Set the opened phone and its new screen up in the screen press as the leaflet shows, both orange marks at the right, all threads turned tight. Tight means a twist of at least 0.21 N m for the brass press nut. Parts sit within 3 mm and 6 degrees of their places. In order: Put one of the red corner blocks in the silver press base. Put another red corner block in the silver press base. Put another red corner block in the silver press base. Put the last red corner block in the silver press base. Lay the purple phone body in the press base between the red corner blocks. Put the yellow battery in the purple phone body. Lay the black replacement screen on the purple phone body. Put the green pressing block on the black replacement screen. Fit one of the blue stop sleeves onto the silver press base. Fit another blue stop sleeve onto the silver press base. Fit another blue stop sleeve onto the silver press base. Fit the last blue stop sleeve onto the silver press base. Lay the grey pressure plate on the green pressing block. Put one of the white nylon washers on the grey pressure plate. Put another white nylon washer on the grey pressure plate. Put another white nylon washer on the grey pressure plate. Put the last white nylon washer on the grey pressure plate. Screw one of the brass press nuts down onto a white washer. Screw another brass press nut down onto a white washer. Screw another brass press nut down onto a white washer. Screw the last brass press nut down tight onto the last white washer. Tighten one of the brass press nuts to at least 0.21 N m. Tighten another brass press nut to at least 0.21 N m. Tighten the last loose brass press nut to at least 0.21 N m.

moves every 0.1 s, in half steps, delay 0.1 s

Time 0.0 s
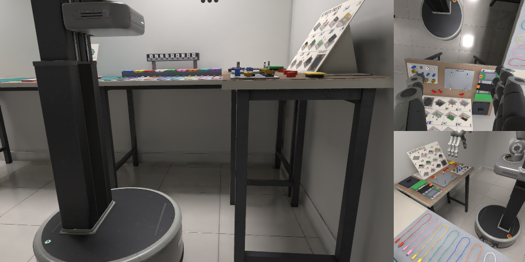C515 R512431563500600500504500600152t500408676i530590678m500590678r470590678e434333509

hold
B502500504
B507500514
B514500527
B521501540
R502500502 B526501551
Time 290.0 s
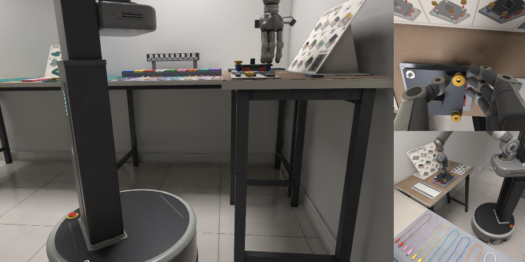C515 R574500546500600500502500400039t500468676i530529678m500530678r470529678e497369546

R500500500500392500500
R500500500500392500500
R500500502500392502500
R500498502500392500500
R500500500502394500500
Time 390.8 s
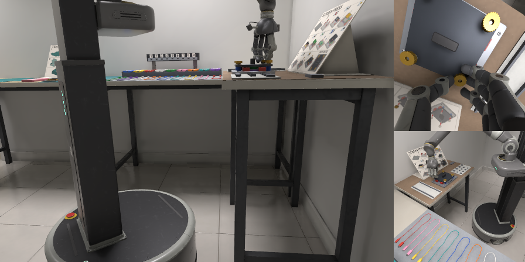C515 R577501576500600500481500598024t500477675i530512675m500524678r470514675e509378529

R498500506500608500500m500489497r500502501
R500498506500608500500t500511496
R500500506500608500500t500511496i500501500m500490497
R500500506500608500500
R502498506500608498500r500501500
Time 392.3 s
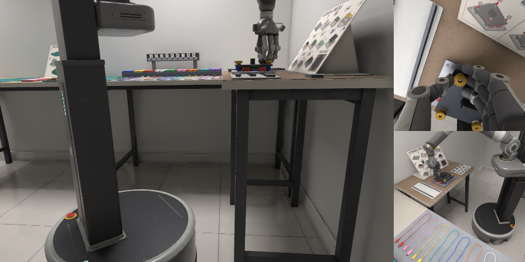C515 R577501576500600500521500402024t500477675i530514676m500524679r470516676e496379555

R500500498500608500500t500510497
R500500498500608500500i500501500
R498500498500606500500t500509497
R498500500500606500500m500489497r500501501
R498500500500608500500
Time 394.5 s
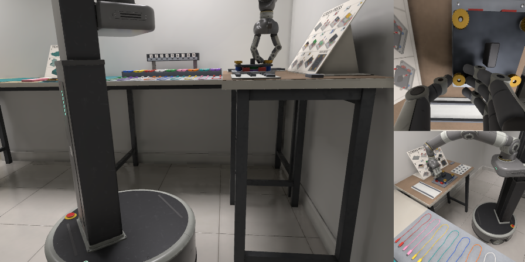C515 R577501576500600500400500507029t500473677i530517677m500525679r470519676e486392575

R500498498500394500500t500494499i500509501m500504499r500508501
R500498500500392500500t500497500i500507501r500506502
R502498500500392500500i500504501r500504501
R502498500500392500500t500501500
R500500498500392500500
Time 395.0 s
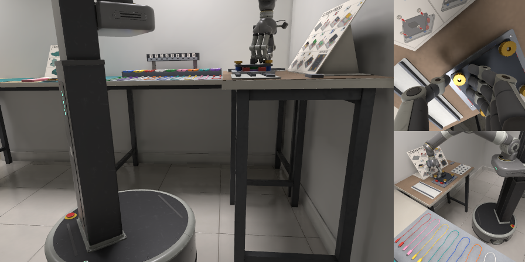C515 R577500576500600500439500420039t500467676i530528678m500530678r470528678e490384566

R500500498500392500500i500501500m500499500r500501500
R500500500500394500500
R502498502500394500500
R500498500500392500500
R500498500500392500500
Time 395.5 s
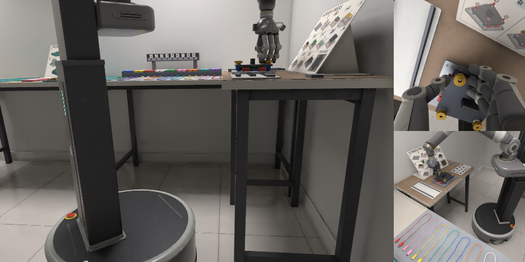C515 R577500576500600499538499408038t500468676i530529678m500529678r470529678e495379557

R500500500500392500500
R502500500500392502500
R502500500500392502500
R500500500500392500500
R498500500500394500500
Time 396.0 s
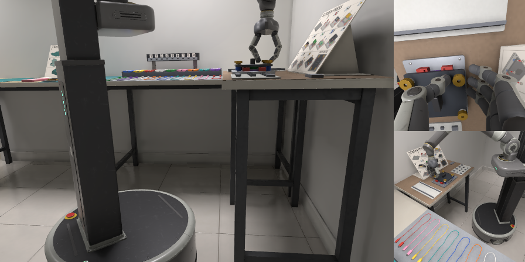C515 R577500576500600499599500488038t500468676i530529678m500529678r470529678e500377547

R498498502500394500500
R500500502500392500500
R500500500500392500500
R500500500500392502500
R500500500500392502500
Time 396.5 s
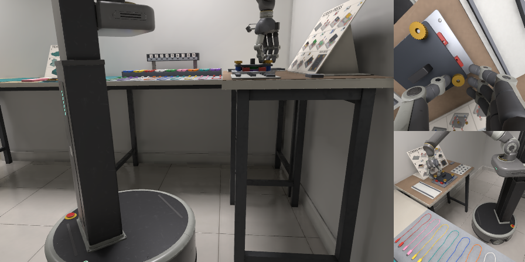C515 R577500577501600500560500580038t500468676i530529678m500529678r470529678e504376538

R498500500500394500500
R498500498500394500500
R500500498500392500500
R500500500500392500500
R500500500500394500500
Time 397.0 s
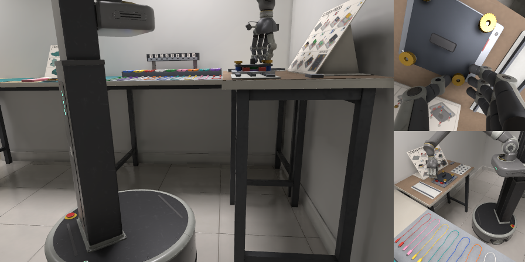C515 R577500577500600500461500592038t500468676i530529678m500529678r470529678e508377530

R498500500500396500500
R498502500500398500500
R500504498500402500500e518516465
R500502500500434500500
R500500500500474500500
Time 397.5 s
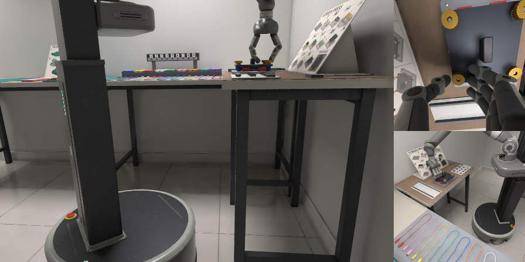C515 R576501577500600500401500517038t500468676i530529678m500529678r470529678e512380521

hold
R500500500
hold
Rt500505500i500495500m500496500r500495500
R500500500500502500500t500511500m500490500r500490500
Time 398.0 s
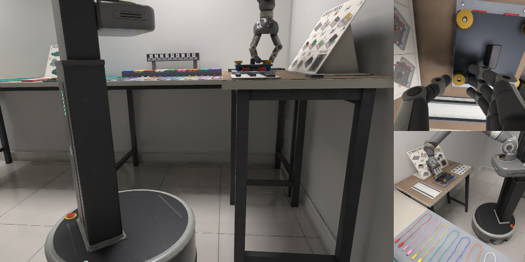C515 R577500576500600500400500505038t500468676i530529678m500529678r470529678e513381521

Rt500505500i500495500r500495500
R500500500500502500500i500495500m500495500r500495500
R498500500500506500500t500501500i500499500m500499500r500499500
R498500500500522500500t500510497i500497499m500496499r500496499e500500498
R500502500500542500500t500518493i500493497m500492497r500492497
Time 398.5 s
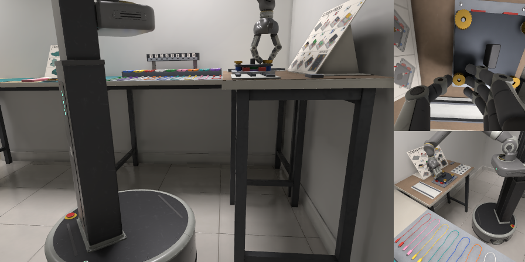C515 R577500576500600500400500508027t500473676i530522678m500523678r470521678e513380521

R500502500500568500500t500522491i500491496m500489496r500491496
R498500502500592500500t500518493i500494498r500494498
R496500504500602500500t500516494m500487496
R494498504500604500500t500515495m500487496
R496498504500606500500t500514495
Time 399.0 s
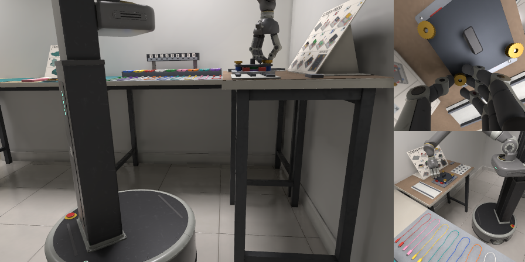C515 R577501576500600500429500570023t500477675i530514675m500524678r470513675e511379524

R496500506500608500500i500501500m500488496r500501500
R496500506500608500500t500513496i500501501m500488497
R498500506500608500500m500489497r500501501
R497498508500608500500t500512496i500501501
R499500508500608498500
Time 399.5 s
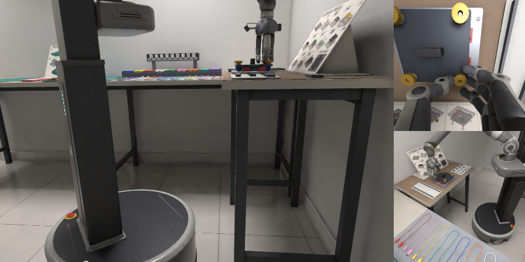C515 R577501576500600500524500597024t500477676i530515676m500524678r470513675e507377532

R500500506500608498500t500512496i500501500m500490497r500501500
R500498506502608500500t500511496
R502500506502608500500i500501500m500491497
R502500506500608500500
R502500506500608500500
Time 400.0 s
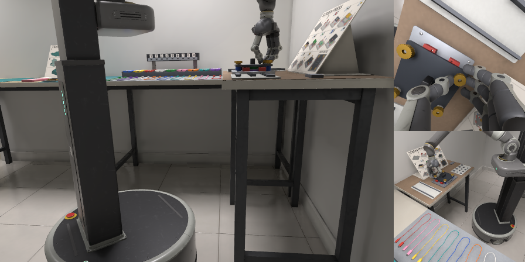C515 R577501576500600500596500529024t500476676i530516676m500523678r470515676e503376540

R504500504500608500500
R504500502500608498500
R502500502500610498500
R502500502500610500500
R504500500500608500500t500511496i500499500m500488497r500499500
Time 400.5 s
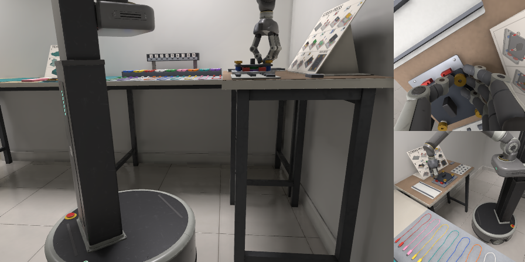C515 R576501576500600500573500432024t500477675i530516676m500524678r470515676e499377550

R502500498500608500500
R500500498500608500500
R500500498500606500500e484512529
R500500498500608500500
R498500498500608500500
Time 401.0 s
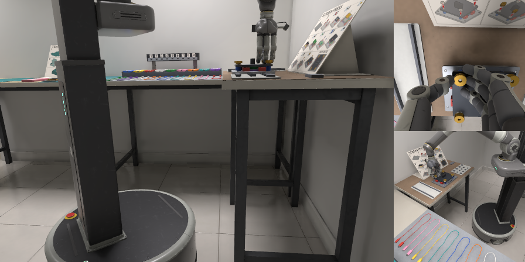C515 R577501576500600500478500403024t500477675i530516676m500524678r470514676e494381559

R498500500500608500500
R498500500500608500500
R496500500500608500500t500510497i500501500r500501500
R496500500500606500500
R496500502500602500500
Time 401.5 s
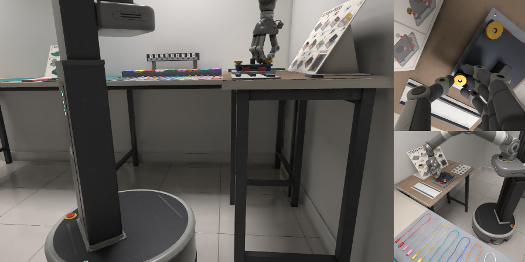C515 R577501576500600500404500471024t500477676i530516676m500524678r470514676e489387569

R496500502500566500500m500489497
R496500502500524502500
Rm500490497
hold
Rt500508497m500492497
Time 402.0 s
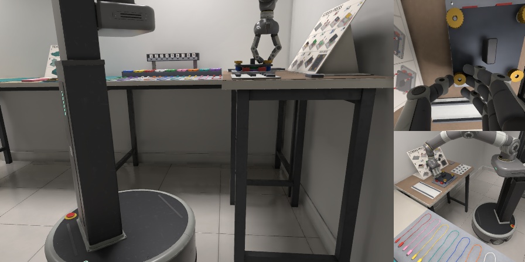C515 R577501577500600500402500521024t500476676i530517676m500523678r470515676e487391573

Rt500503499m500497499
Rt500499500i500501500m500501500r500501500
R496498498t500498500i500502500m500502500r500502500e493504508
R496494498t500498500i500504500m500504500r500504500e491508511
R498486500t500497500i500505500m500505500r500505500e491504509
R498478500t500494499i500509501m500505500r500510501e489498507
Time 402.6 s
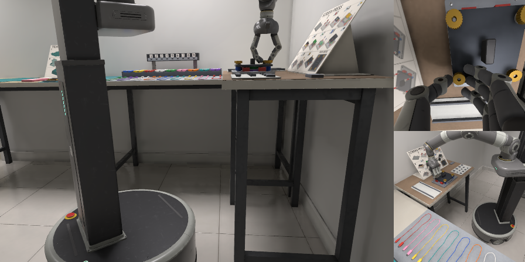C515 R577500576500600500402500521030t500473676i530518676m500525678r470517676e486392575

R500472500i500508502m500503500r500510502e490496505
R500474500t500497500i500506502m500501500r500508502e490498505
R500484500i500504501
hold
Rt500501500r500501500
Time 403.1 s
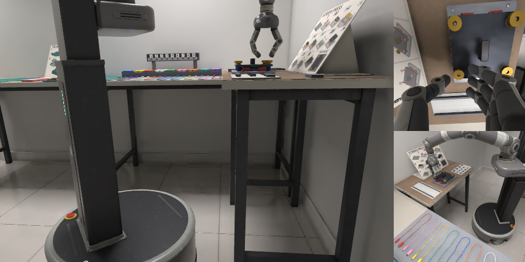C515 R577494576500600500402500520039t500468676i530528678m500530678r470528678e484391576

Rr500501500
Rr500501500
Rt500493503i500512503m500507502r500513503
Rt500474506i500538505m500526505r500538505
Rt500455504i500573492m500543503r500573492
Rt500451498i500578478m500545498r500577478
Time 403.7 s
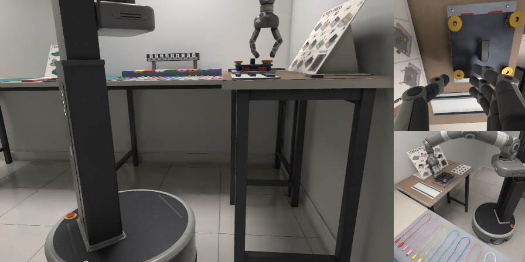C515 R577494576500600500402500520055t500460679i530544682m500539681r470544682e484391576

Rt500461494i500554476m500536495r500554476
Rt500478494r500526484
Ri500510492r500510492
Rt500495498m500503499r500505496
Rt500500499m500498499
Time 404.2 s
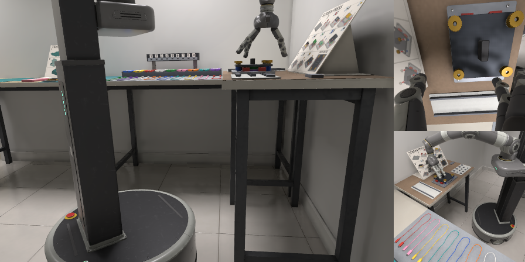C515 R577494576500600500402500520152t500410677i530622659m500589679r470623658e484391576

R500498500500494500500t500510499m500489499
R500498500500486500500t500511500
R500498500500476500500t500510499m500489499
R500498500500466500500t500508500m500488500
R500498500500456498500t500507499m500488500
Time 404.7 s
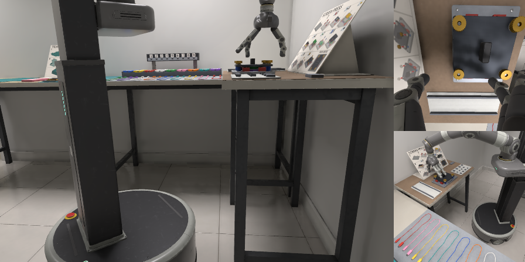C515 R577494577499600500400499509135t500420676i530625657m500577678r470625657e484390575

R502498500500448498500t500506500m500487500
R500498498500444500500t500507499m500488500
R500496500500442500500t500507500m500488500
R500498500500442500500t500508500m500488500
R500498500500442500500t500509500m500488500
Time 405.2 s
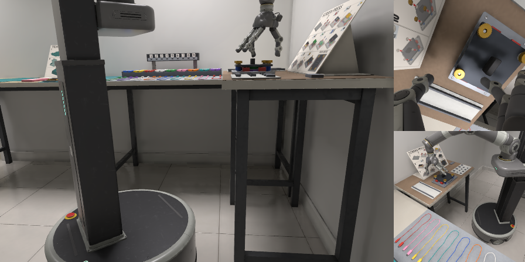C515 R577493577500600500408500460105t500430676i530625657m500558678r470625657e486385571

R500498500500442500500t500510500m500488500
R500498498500442500500t500510500m500488500
R500496500500442500500t500510500m500488500
R500498500500442500500t500510500m500488500
R500498500500442500500t500509500m500489500
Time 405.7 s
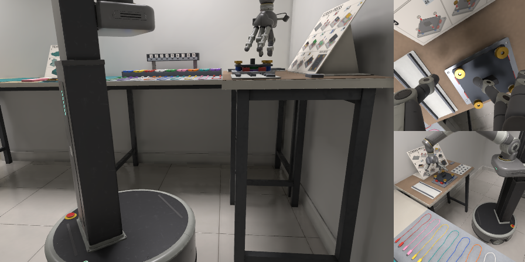C515 R577493576500600500445500417075t500442676i530625657m500540678r470625657e488381566

R500496500500442500500t500511500m500495500
R500496500500442500500t500512500m500496500
R502498500500442500500t500512500
R500498500500442500500t500512500
R500498500500442500500t500502499m500497499
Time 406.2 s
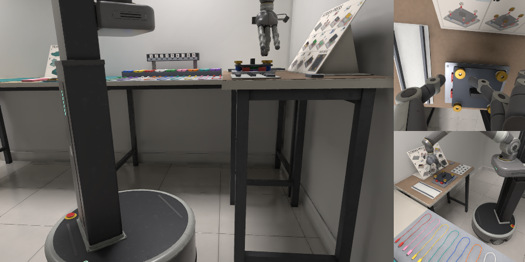C515 R577492577500600500499500400049t500458676i530625657m500530678r470625657e491377560

R500498500500442500500t500507498i500498502m500487497r500497502
R500498500500442500500t500505500i500500499m500501500r500499500
R500498500500442500500t500504500m500504501r500501499
R500498498500442500500t500500501m500506502
R500496500500440500500t500502501i500503497m500503501
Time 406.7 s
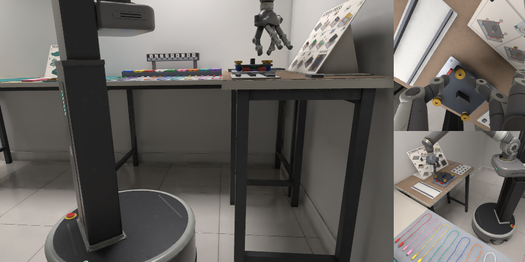C515 R577492577500600500554500416037t500466676i530621660m500527677r470624658e493375555

R500496500500442500500t500502500i500503497
R500498500500442500500i500503497
R500498498500442500500
R500498500500442500500i500503497
R500498500500442500500i500503497
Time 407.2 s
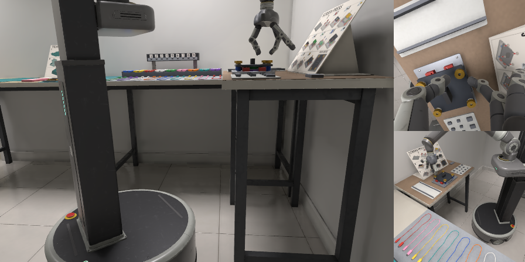C515 R577491577500600500591500459038t500468676i530618662m500529678r470625657e495373550

R500498500500442500500i500503497
R500498500500442500500
R500498500500442500500i500505496
R500498500500442500500
R500498498498444500500
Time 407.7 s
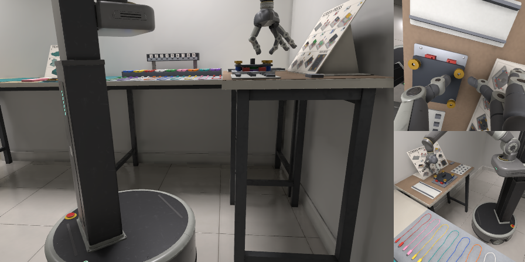C515 R577491577500600500599499515038t500468676i530616664m500529678r470625657e497372545

R500500500498448500500i500505496
R500504500500454502500i500505496
R500510500500462502500
R500514498500476500500
R500516500
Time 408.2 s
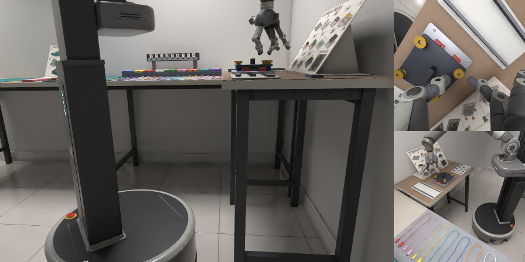C515 R577491576500600500581500559038t500468676i530623658m500529678r470625657e500372541

R500510500i500502498
R500504500500500500500
R500500500
Ri500503497
hold
hold
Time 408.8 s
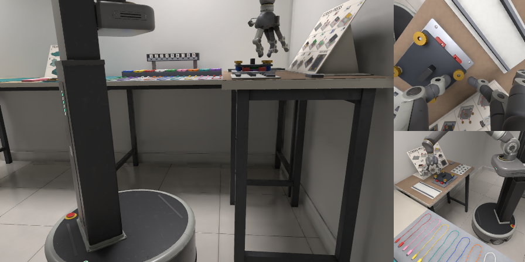C515 R577494576500600500578500562038t500468676i530623659m500529678r470625657e501373541

hold
R500514500
R500528500
R500536500
R500532500
R500518500
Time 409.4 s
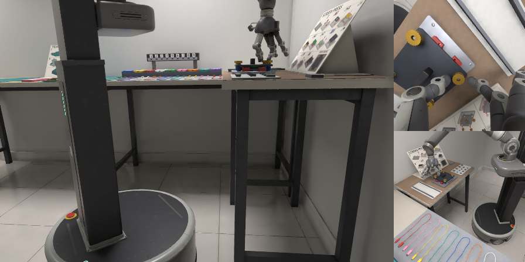C515 R577500577500600500578500562038t500468676i530623659m500529678r470625657e502376542

hold
hold
hold
hold
R500498500t500504500i500502498m500495500
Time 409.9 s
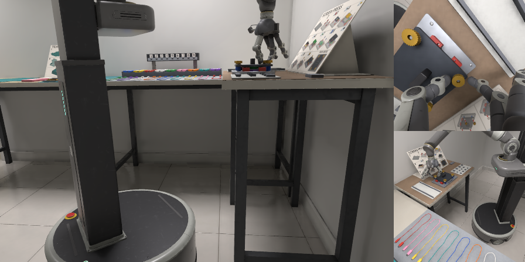C515 R577501577500600500578500562038t500468676i530623659m500529678r470625657e503377542

R500496498
R498498498500502500500t500504500m500495500
Rt500504500m500495500
R500500500500502500500t500504500m500495500
R500498498500504500500t500504500m500499500
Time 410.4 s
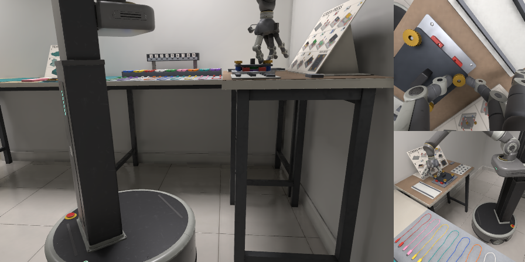C515 R577501576500600500579500561028t500473676i530621660m500523678r470625657e503376542

R500500498500518500500t500504499m500493497r500499501
R500500498500534500500t500512496i500499500m500479492r500494505
R500500500502548500500t500519492i500496504m500468485r500493506
R500500500500556498500t500521491i500493505m500466484r500493506
R500498500500560500500t500522491i500493505m500466484r500492506
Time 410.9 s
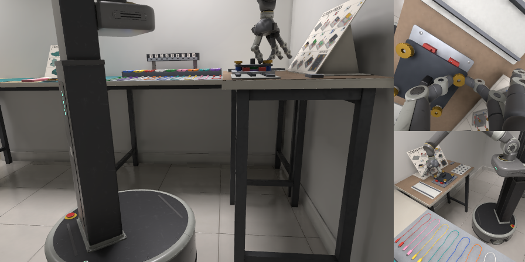C515 R577501576500600500594500535023t500475675i530617664m500521678r470620661e502376543

R500498500500560500500i500492506r500492506
R500498500500558500500i500492505r500492506
R500498500500560500500i500493504r500492505
R500498500500560500500i500497502r500492505
R500498498500560500500i500495503
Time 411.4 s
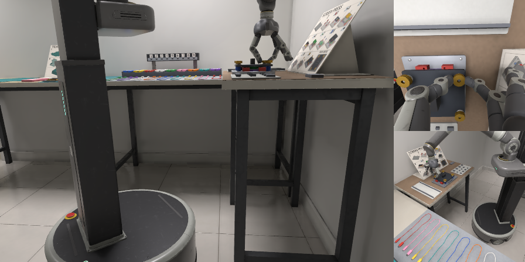C515 R577501576500600500598500479023t500475675i530605671m500521678r470607670e499377549

R500498500500560500500r500494503
R500498500500558500500i500497501
R502498504500542498500i500498501r500496502
R504498504500528500500i500498501r500495502
R502500502500522500500i500496502
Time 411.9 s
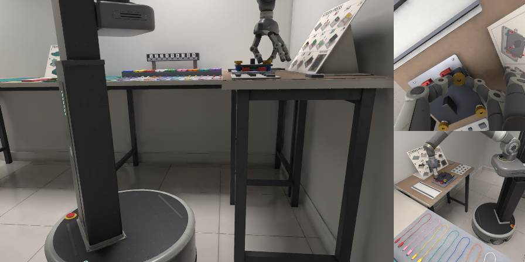C515 R577501576500600500576499436022t500475675i530601674m500521678r470600674e497378553

R502500502500520500500
R500500500500518500500r500497501
R500500500500522500500
R500500500500538500500
R500500500500548500500
